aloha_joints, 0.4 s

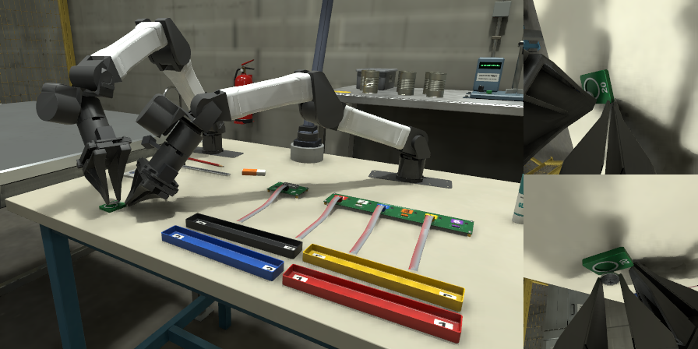R joints 1 40 75 48 55 -62, 547 -228 25, 23 58 -78, -93 37 0, 19. L joints 45 72 29 39 93 95, 521 -207 14, 49 -41 -77, -60 48 -64, 4. Camera 1052 342 304, -86 -40 -31, -43 90 1
[0.782, 1.257, 0.499, 0.688, 1.626, 1.655, 0.05, 0.012, 0.705, 1.304, 0.836, 0.957, -1.089, 0.26]

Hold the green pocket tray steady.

[0.782, 1.257, 0.499, 0.687, 1.626, 1.655, 0.05, -0.013, 0.707, 1.326, 0.826, 0.936, -1.116, 0.25]
